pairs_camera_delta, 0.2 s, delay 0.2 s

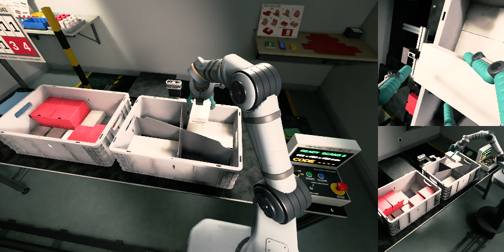R 66 -125 868, 8 20 98, 77 61 -19, 105. Base. Head 10 49. Camera 870, 0 -66 -75

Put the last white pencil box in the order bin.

position x=-8 y=-4 z=-1 rotation rx=+0.1 ry=-0.1 rz=-0.2 grip=-17 | base forward=+0 left=+0 turn_left=+0.0
